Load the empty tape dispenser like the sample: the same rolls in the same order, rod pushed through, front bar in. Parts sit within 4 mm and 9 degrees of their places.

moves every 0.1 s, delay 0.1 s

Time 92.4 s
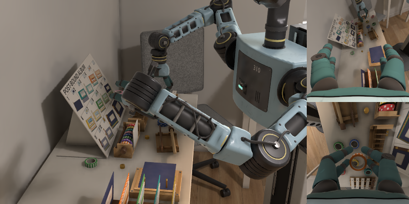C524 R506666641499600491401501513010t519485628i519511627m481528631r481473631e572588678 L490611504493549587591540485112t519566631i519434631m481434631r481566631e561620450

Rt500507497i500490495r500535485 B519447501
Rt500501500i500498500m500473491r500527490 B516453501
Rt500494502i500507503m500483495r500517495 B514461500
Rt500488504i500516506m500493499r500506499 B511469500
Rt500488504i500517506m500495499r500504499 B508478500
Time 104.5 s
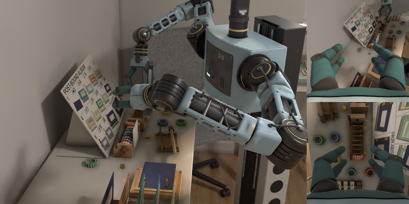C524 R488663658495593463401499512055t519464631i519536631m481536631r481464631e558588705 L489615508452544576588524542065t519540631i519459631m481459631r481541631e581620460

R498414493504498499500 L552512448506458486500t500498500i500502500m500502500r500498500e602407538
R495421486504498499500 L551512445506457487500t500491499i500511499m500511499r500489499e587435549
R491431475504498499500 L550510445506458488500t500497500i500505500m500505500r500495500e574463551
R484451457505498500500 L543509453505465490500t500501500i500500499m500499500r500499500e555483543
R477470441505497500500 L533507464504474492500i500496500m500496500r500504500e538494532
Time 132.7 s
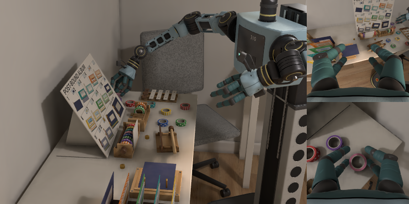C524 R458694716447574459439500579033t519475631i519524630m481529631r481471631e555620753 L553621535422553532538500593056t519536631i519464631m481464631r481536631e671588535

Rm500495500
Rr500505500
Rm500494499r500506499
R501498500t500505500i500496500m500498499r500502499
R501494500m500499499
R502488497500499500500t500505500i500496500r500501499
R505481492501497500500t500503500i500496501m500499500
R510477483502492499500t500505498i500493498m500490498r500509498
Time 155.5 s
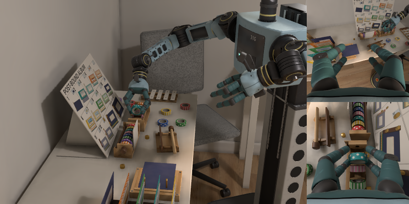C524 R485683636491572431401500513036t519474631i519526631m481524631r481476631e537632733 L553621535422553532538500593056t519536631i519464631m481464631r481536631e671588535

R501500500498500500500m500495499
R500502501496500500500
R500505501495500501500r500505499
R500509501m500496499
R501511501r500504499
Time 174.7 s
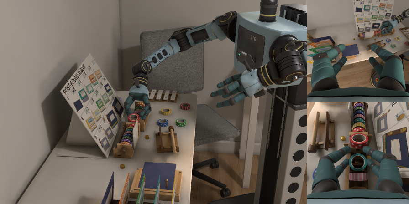C524 R485687633490564424401500513030t519475630i519522630m481529631r481471631e538636732 L553621535422553532538500593056t519536631i519464631m481464631r481536631e671588535

Rm500495500r500505500
Ri500499500
Rm500494499r500506499
hold
Rr500507499
R501498501m500493499
R501495501m500493499
R501489501m500492498r500508498
R501483502
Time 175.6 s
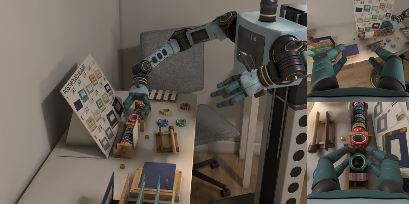C524 R485687633490565424401500513036t519474631i519526631m481528632r481472632e538636732 L553622535422553532538500593056t519536631i519464631m481464631r481536631e671588535

R501476504
R502473508501500500500m500491498r500509498
R502471518505500499500
R502472530509500499500m500491497
R503477544514500498500m500490497r500510498
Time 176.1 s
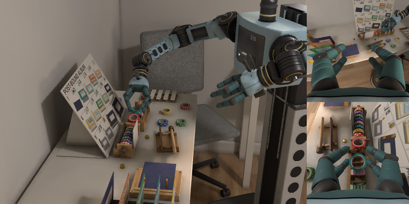C524 R485677636490566426401500513036t519474631i519526631m481528632r481472631e539632735 L553622535422553532538500593056t519536631i519464631m481464631r481536631e671588535

R504483555517500497500
R504492561520500497500m500490498r500511498
R504500562520499497500m500489498
R504508555518499497500r500511497
R503513545515499498500r500512497
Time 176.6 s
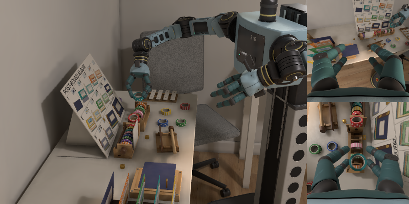C524 R486673657492582443401500513036t519474631i519526631m481528631r481472631e543623743 L553621535422553532538500593056t519536631i519464631m481464631r481536631e671588535

R502514531511500498500m500488498
R502513518r500512497
Rm500487497
hold
Rr500513497
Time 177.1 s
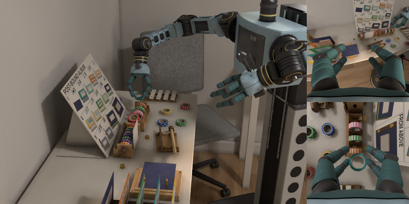C524 R487678667494588453401500513036t519474631i519526631m481528631r481472631e545621746 L553621535422553532538500593056t519536631i519464631m481464631r481536631e671588535

Rm500486497
R501500500
hold
Rm500485497r500514497
Rm500485496
R501501501r500514496
R501504501m500485496r500515496
R501508502m500484496
R501511503
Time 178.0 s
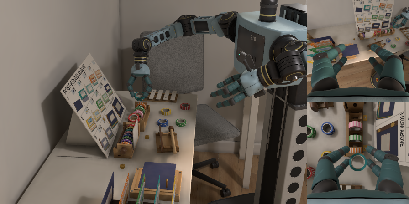C524 R487679667494588453401500513036t519474631i519526631m481528631r481472631e545621746 L553621535422553532538500593056t519536631i519464631m481464631r481536631e671588535

R501514504r500516496e500500500
R501515503
R501515500m500483496
R500514496
R500512494r500517496
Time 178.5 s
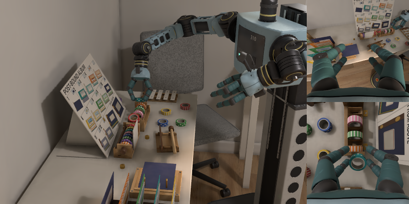C524 R487684668494588453401500513036t519474631i519526631m481527631r481472631e545622746 L553621535422553532538500593056t519536631i519464631m481464631r481536631e671588535

R499508493m500483495r500517495
R500503495
R501499499m500482495r500518495
R501489501
R501477502
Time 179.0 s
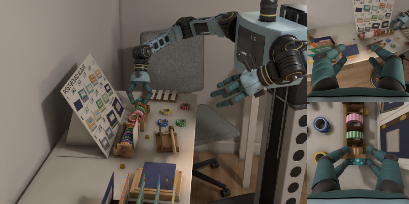C524 R487687667495588453401500513036t519474631i519526631m481527631r481473631e544623744 L553621535422553532538500593056t519536631i519464631m481464631r481536631e671588535

R501469493497500501500r500518495
R501470479493500501500m500481495
R500477462489500502500r500519495
R499485448485500502500
R499491439483500502500
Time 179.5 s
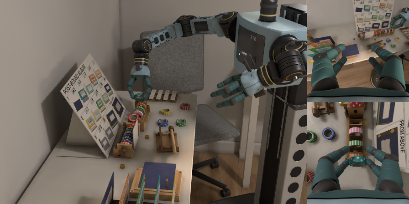C524 R487678662493586449401500513036t519474631i519526631m481527631r481473631e544622744 L553621535422553532538500593056t519536631i519464631m481464631r481536631e671588535

R499495437482500502500r500520495
R499498444483500502500m500480495
R500500457487500502500m500480494
R500501473491500502500r500520494
Rm500479494
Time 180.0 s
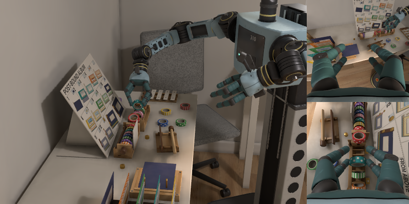C524 R486675639492573432401501512036t519474631i519526631m481527631r481473631e538628736 L553622535422553532538500593056t519536631i519464631m481464631r481536631e671588535

R501501495r500521494
hold
hold
hold
Rm500478493r500522493
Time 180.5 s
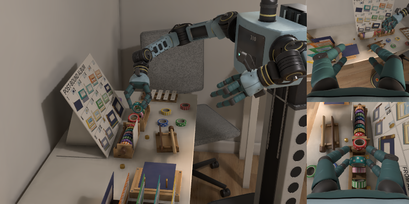C524 R486676635491570429401500512036t519474631i519526631m481527631r481473631e538630735 L553621535422553532538500593056t519536631i519464631m481464631r481536631e671588535

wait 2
R500499502497500500500
R500499503493500501500m500477493
R499500505488500501500r500523493
R499503505485501502500
R498509505487501502500
R499515504491501501500m500477492r500523492
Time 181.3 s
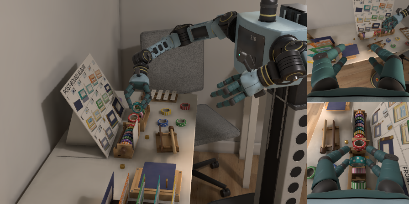C524 R486676636491562422401500512036t519474631i519526631m481527631r481473631e540632737 L553621535422553532538500593056t519536631i519464631m481464631r481536631e671588535

R500517503495501501500m500476492
R500515501r500524492
R501510500
Re499500499
hold
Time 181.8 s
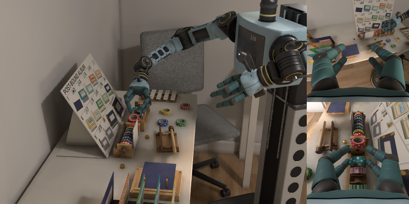C524 R485681637489555418401500514036t519474631i519526631m481527631r481473631e543635737 L553621535422553532538500593056t519536631i519464631m481464631r481536631e671588535

Rm500475492
Rr500525492
hold
Rr500525491
Rm500475491
hold
Rm500474491
Rr500526491
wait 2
R500500501
R500502501m500473491
R500504500
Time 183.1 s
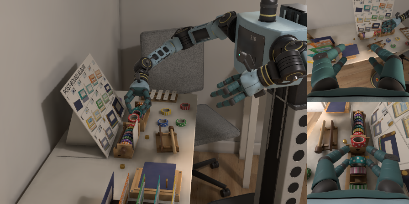C524 R485682637489556418401500514036t519474631i519526631m481527631r481473631e542635737 L553621535422553532538500593056t519536631i519464631m481464631r481536631e671588535

R501508500m500473490r500527490
R501511500
R501513501
R501512501m500472490
R501508501t500488500i500512500m500484494r500515494
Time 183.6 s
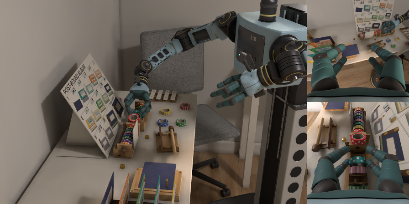C524 R485686637489555418401500514036t519474631i519526631m481527631r481473631e542637736 L553621535422553532538500593056t519536631i519464631m481464631r481536631e671588535

R501505500m500486495r500513495
Rm500488495r500511495
Rt500496500m500490496r500510496
Rm500492497r500508497
Rm500494498r500507498
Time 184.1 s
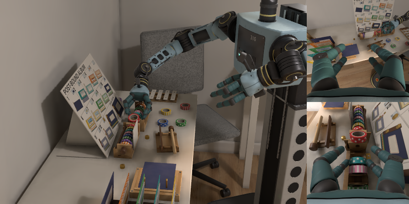C524 R485687637489555418401500514059t519462631i519538631m481527630r481472629e543638736 L553621535422553532538500593056t519536631i519464631m481464631r481536631e671588535

Rm500496499r500505499
Rm500498500r500503500
Rm500499500r500501501
Rm500501501r500500501
Rm500503501r500498501
Rm500504501r500497501
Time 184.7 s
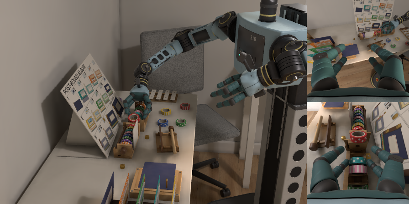C524 R485687637489556418401500514060t519462631i519538631m481529630r481471630e542638736 L553621535422553532538500593056t519536631i519464631m481464631r481536631e671588535

Rm500506501r500494501
Rm500507500r500493500
Rr500494500
hold
Rm500502500
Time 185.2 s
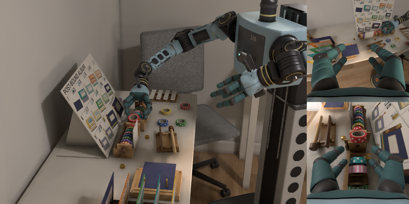C524 R485687637489556418401500514060t519462631i519538631m481536631r481464631e542638736 L553621535422553532538500593056t519536631i519464631m481464631r481536631e671588535

hold
R501500501
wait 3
R500493499503500500500
R500486497506500499500t500501500i500499500m500499500r500501500
R500478492511499498500t500504500i500493500m500493500r500507500
R499474487516499498500t500501500i500499500m500499500r500501500
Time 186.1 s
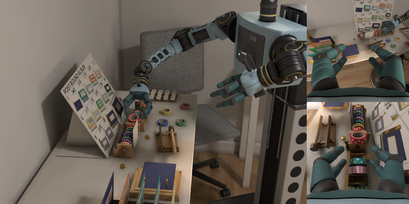C524 R485685636489558420401500514059t519462631i519538631m481538631r481463631e542637736 L553621535422553532538500593056t519536631i519464631m481464631r481536631e671588535

R498477481520500497500
R497482477523500497500t500499500i500502500m500502500
R496487474524501497500
R495491473525500498500
R495494474524501498500
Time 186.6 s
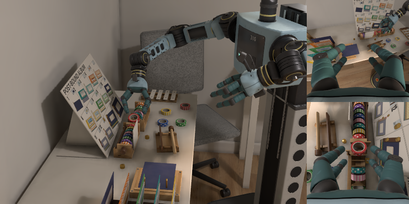C524 R484679628493578438401501513057t519463631i519536631m481536631r481464631e533630727 L553622535422553532538500593056t519536631i519464631m481464631r481536631e671588535

R496498475522500498500
R497502479518501498500
R499507482513500499500
R499509488508500500500
R500508493504500500500
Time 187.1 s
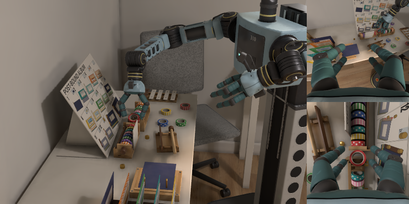C524 R482680620495592461401500513057t519463631i519536631m481536631r481464631e524626709 L553622535422553532538500593056t519536631i519464631m481464631r481536631e671588535

hold
hold
R501501501
Rt500506500i500494500m500494500r500506500
Rt500503500i500496500m500496500r500504500
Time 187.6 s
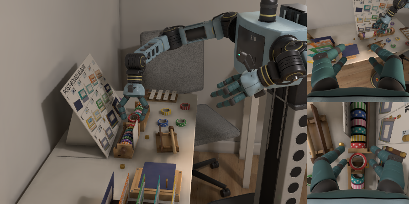C524 R482681618495593463401500513057t519463631i519536631m481536631r481464631e524626705 L553622535422553532538500593056t519536631i519464631m481464631r481536631e671588535

Rt500510499i500484498m500484498r500516498
Rt500505500i500495500m500495500r500505500
Rt500505500i500495500m500495500r500504500
Rt500503500i500495499m500494499r500507499
Rt500511497i500481494m500480494r500520494
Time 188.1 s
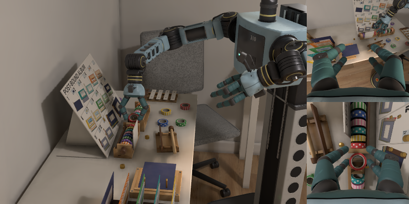C524 R482682618495593463401500513038t519472631i519526631m481529631r481471631e524626705 L553622535422553532538500593056t519536631i519464631m481464631r481536631e671588535

Rt500518494i500471488m500469488r500532488
Rt500514495i500478491m500472490r500528490
Rt500492503i500514505m500498501r500501501
R500500501i500523508r500501501
hold
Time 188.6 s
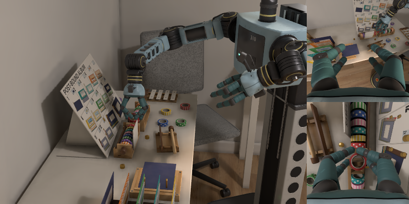C524 R482682618495593463401500513012t519482629i519510627m481528631r481472631e524626705 L553622535422553532538500593056t519536631i519464631m481464631r481536631e671588535

Rm500496500r500504500
Ri500504501
Rm500495500r500505499
Rr500506499
Rm500494499
R501498501t500505500i500495500m500498499r500502499
R501495501
R501488503t500505500i500495500m500499499
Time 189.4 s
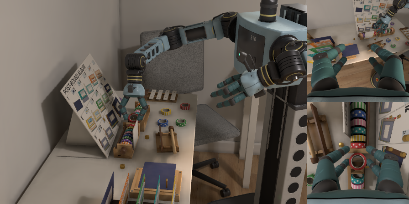C524 R482681618495593463401500513034t519475631i519525631m481528632r481471632e524626705 L553622535422553532538500593056t519536631i519464631m481464631r481536631e671588535

R501478506t500502499i500497499m500495499r500504499
R502472516499500500500t500508497i500487496m500483496r500516496
R503470529497500501500t500515494i500476490m500471490r500528491
R504473545496500501500t500520491i500470484m500463484r500537484
R505480559495500501500t500514493i500478487
